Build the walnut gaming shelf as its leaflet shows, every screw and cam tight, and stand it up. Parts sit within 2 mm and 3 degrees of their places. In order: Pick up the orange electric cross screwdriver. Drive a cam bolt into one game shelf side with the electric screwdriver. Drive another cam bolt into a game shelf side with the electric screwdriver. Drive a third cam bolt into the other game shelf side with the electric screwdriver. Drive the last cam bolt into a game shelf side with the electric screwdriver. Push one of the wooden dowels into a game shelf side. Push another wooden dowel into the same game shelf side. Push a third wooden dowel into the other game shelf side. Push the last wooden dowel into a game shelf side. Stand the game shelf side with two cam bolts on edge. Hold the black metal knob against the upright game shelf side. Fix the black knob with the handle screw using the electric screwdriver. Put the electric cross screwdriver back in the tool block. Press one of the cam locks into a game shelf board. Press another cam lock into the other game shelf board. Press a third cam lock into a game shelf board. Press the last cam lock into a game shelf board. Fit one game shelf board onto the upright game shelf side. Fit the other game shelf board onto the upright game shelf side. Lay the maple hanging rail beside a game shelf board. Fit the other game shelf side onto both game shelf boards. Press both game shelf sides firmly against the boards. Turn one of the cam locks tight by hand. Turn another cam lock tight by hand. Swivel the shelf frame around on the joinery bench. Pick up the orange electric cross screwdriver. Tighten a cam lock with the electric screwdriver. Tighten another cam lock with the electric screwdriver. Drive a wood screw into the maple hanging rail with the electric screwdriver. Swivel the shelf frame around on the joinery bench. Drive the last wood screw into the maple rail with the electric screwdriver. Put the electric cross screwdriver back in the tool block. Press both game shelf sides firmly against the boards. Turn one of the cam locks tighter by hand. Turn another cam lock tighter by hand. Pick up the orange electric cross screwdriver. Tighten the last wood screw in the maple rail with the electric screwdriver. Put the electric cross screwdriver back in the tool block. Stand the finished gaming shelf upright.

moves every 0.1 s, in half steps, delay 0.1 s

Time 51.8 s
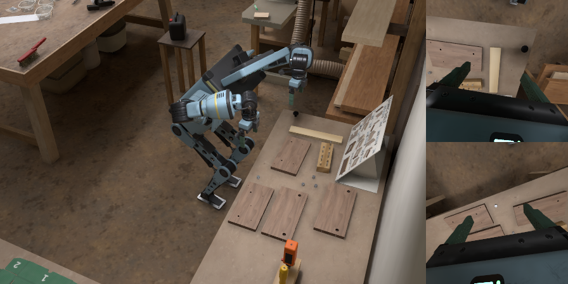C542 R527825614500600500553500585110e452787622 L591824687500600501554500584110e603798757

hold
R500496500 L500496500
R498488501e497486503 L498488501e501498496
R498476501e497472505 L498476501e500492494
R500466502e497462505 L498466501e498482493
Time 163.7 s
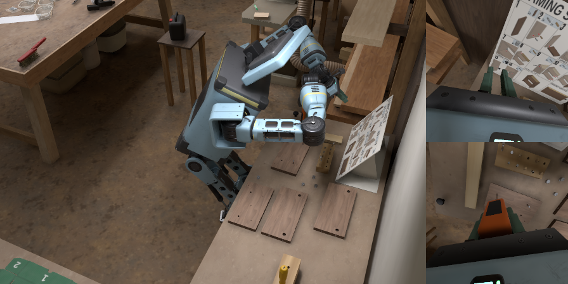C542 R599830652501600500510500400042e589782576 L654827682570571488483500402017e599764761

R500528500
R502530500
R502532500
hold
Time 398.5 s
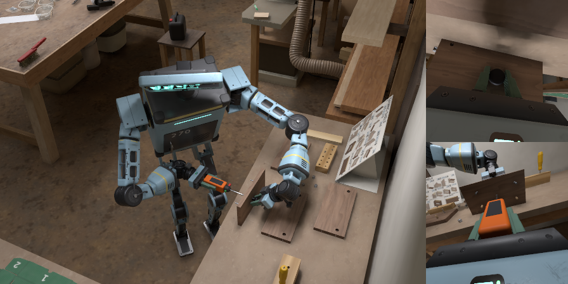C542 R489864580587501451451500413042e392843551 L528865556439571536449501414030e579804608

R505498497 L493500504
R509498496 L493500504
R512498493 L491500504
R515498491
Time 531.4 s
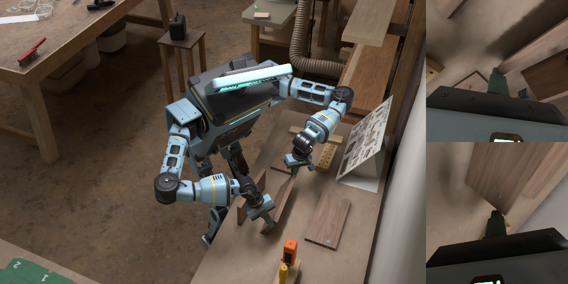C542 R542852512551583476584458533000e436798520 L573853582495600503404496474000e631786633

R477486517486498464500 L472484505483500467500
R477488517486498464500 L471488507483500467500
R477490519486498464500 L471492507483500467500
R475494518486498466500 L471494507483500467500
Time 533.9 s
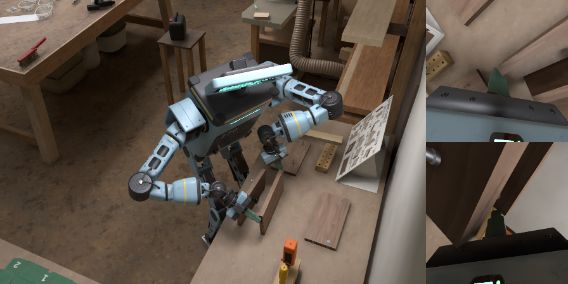C542 R531852518578551464562434543000e413807531 L562852587534593485409529472000e615779614

R495500513 L488500497
R497500512
L495498497
hold
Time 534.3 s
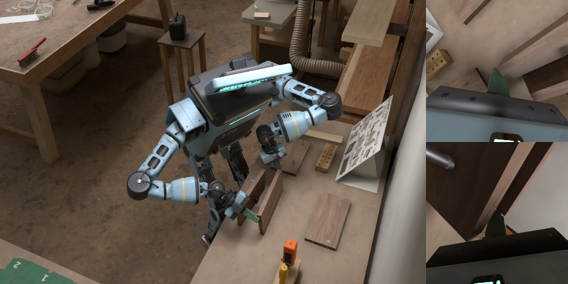C542 R530852518578551464562434543000e412807532 L560853587534593485409529472000e614779613

hold
R504500507 L498498493
R511500505 L504498491
R516500502 L511498488
R520500501 L514498487
R520500503 L514500487
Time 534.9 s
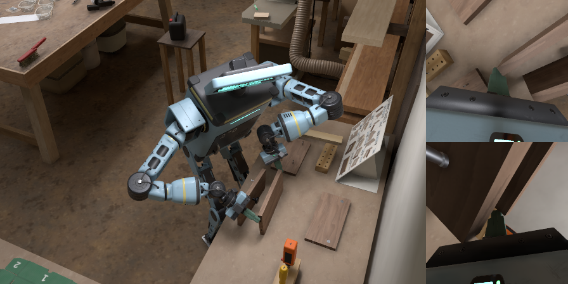C542 R531852518578551464562434543000e414808531 L562852587533593486408529472000e616779615

R513500505 L509500490
R509500506
hold
hold
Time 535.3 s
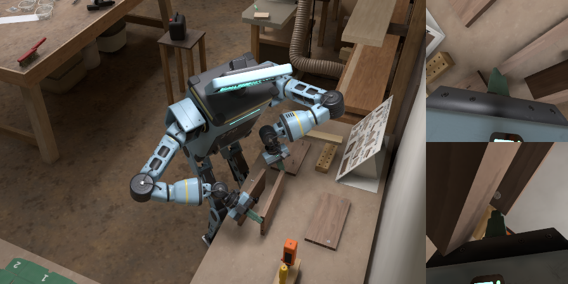C542 R533852517578551464562434543000e415808530 L564852586533593485408528472000e617779615

R504500509
R499500512 L493500496
R493500513 L488498499
R490500514 L484498500
R488500516 L484498500
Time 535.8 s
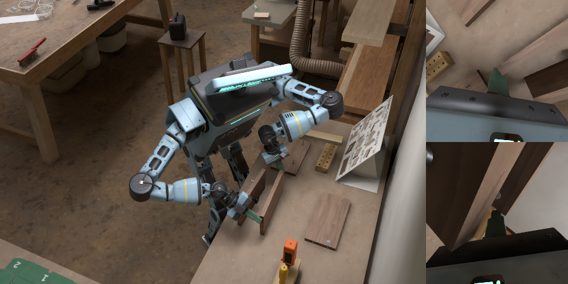C542 R531852518578550464562434543000e413808531 L562852586534593485409529472000e615779614

R488500516 L484498500
R490500514 L484498500
R490500514 L483498502
R490500514 L484498500
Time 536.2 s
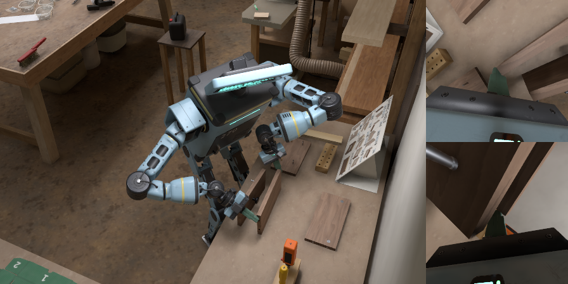C542 R529852519578550464562434543000e411807532 L559852587534593485409529472000e614780613

R495500513 L488498499
hold
hold
hold
R504500507 L500498494
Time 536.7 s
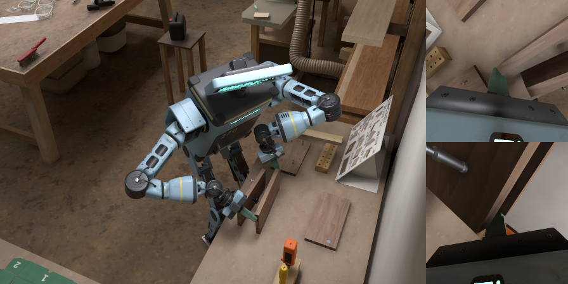C542 R527852519578551464562434543000e410806533 L558852588534593485409529472000e612780611

R509500506 L502500492
R511500505 L506500491
R513500505 L507500489
R511500505 L506500491
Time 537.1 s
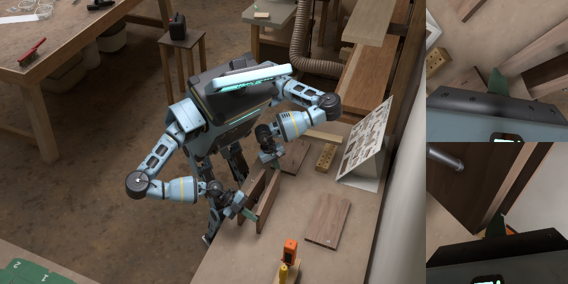C542 R528852519578551464562434543000e410807533 L559852588533593485408528472000e613780612

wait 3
L499500496
R503500505 L500498498
R502500500 L501498502
R497498495500498498500 L504496507
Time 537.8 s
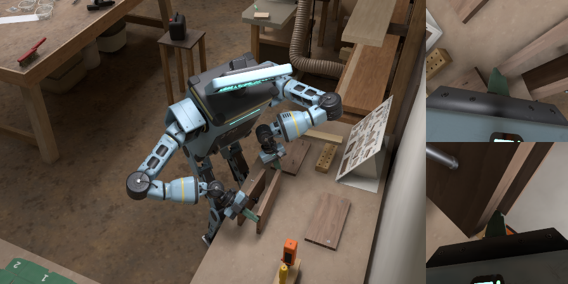C542 R529852519578551464562434543000e411807533 L560852588533593485408528472000e614780613

R493490488 L507488514498500500500
R490478481 L507478520
R494456484 L506456518
R496440491 L503440511
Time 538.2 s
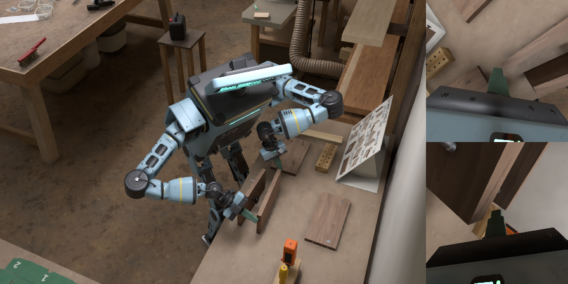C542 R528848516579550465561434543000e409804533 L561849591533593484408528471000e616776616

R497446497 L502448507
R498466500 L501466502
R500484498 L500484500
hold
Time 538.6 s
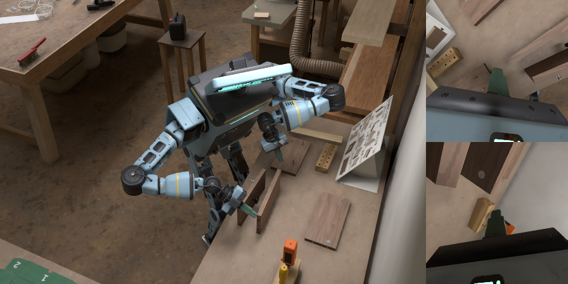C542 R527838515579550465561434543000e408800534 L561839592533593484408528471000e617771618

R500500500
hold
R501500502501500502540
R506500510508506508540
R513498524518514517540
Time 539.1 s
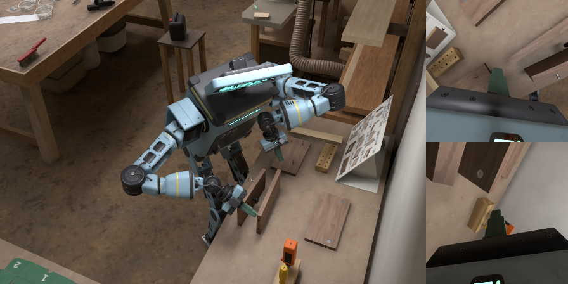C542 R527838515579551465561434543000e408800534 L561839592534593484408528471000e617771618

R520498542530524530540e578490453
R527496556537532540500e614484440
R530494563541534543500e638478444
R527494566541534543500e643472457
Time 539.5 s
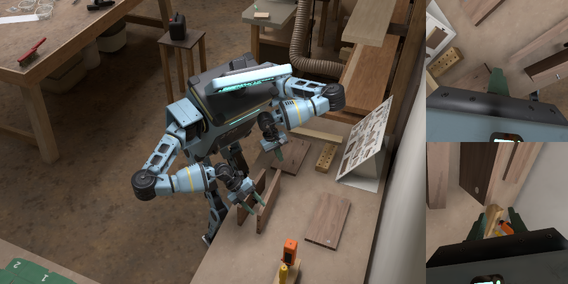C542 R533837525556576467582445513052e431797522 L561839592534593484408528471000e617771618

R526492568540536545500
R526488568542536546500 L500498500
R525488566541532543500
R522488561536528538500
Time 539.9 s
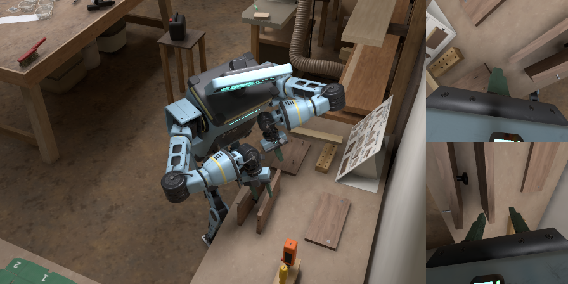C542 R538835537524595481594472480052e455793518 L561839592534593484408528471000e617771618

R515492547526522527500
R511494530517514516500
R505498514508506508500
R501500504503502503500
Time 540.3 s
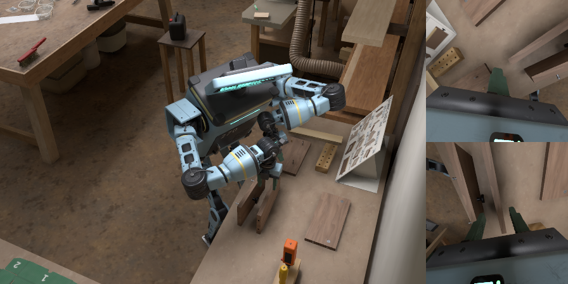C542 R542833548500600500592500461052e472791519 L562838592534593484408528471000e617771618

hold
hold
R505514505
R509530513
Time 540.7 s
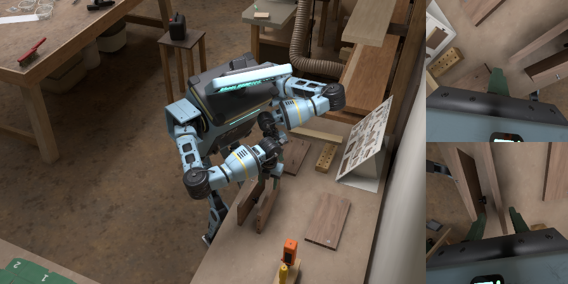C542 R542834548500600500592500460052e473792519 L561838592534593484408528471000e617771618

R513550522e516518504
R517562525
R513566516
R505564505
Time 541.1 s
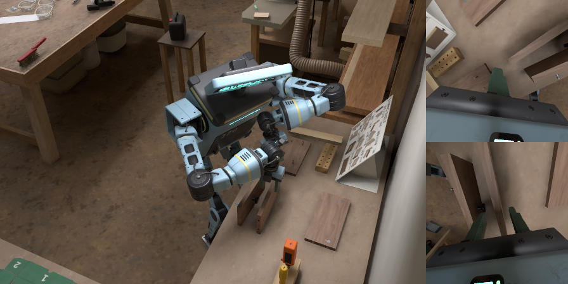C542 R545843552500600500592501460052e475796520 L562838592534593484408528471000e617771618

R500558500
R500552500
R500540500
R500524500
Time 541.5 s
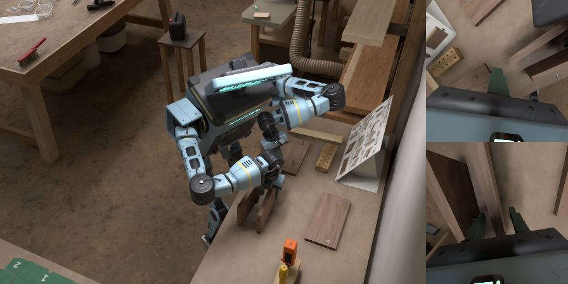C542 R545857553500600500592501460052e475804521 L561838592534593484408528471000e617771618

R500510500
hold
hold
R500500500500500500460
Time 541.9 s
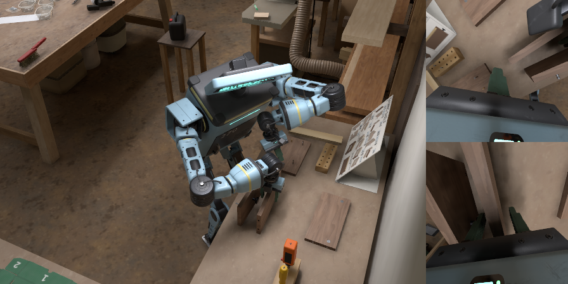C542 R545859553500600500592500460052e475805521 L562838592534593484408528471000e617771618

R500500500500500500460
R500500500500500500460
R500500500500500500469
hold
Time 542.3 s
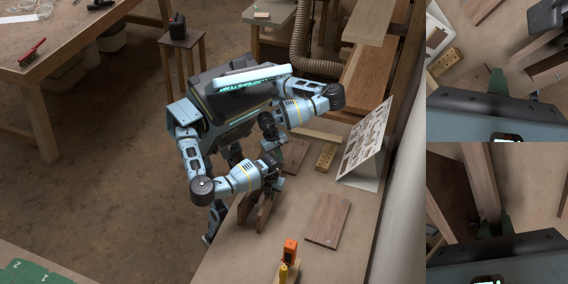C542 R545860553500600500592500460018e475805521 L562838592534593484408528471000e617771618

hold
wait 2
R500486500 L498490493505510505500
R499472498 L495476486509522513500
R489458485504506499500 L494460482516536520500
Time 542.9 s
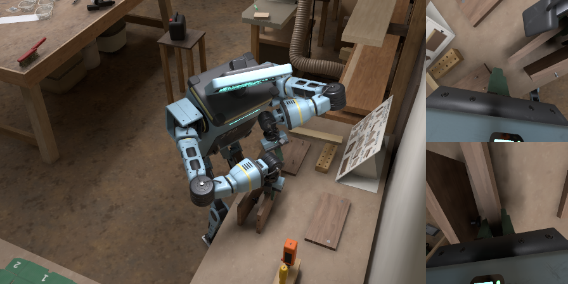C542 R545857553500600500592500460018e475804521 L561836590528595485405525480000e619771620

R477446468506512501500e467472490 L491448477520546526500
R459432451500506502500e450456486 L490446475522548526500
R446418443494500499500e435448486 L491450477521544524500
R441402454495500495500 L494464484516534518500
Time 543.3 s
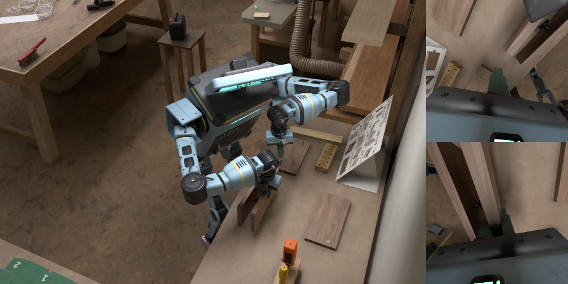C542 R537843543500600501590501456018e464795518 L559825585506600495401507516000e624772626

R443390471498500493500 L496476491509522513500
R433406487498496500500
R427430496499490506500e439456503
R451462498e460468504 L500500500500500500500
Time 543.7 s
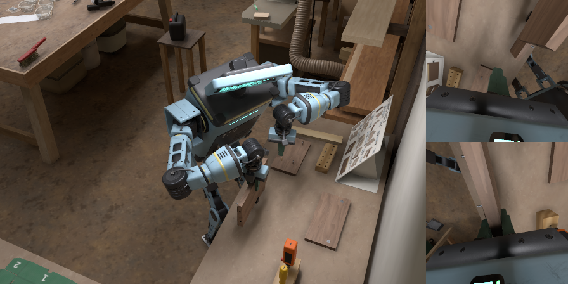C542 R525825540502600500591498458018e454788518 L559822584500600499403500525000e624773626

R482486500e485486502
hold
hold
hold
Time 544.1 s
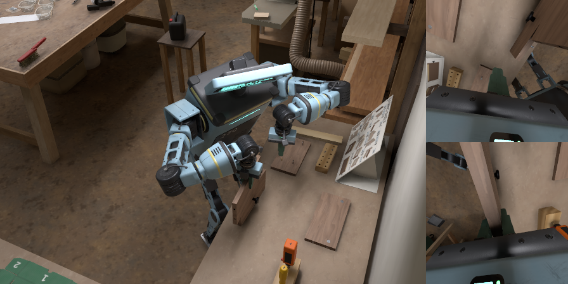C542 R520822539500600500592500460018e448784518 L559822584500600499403500525000e624773626

hold
B500498495
B499493482
B497487465
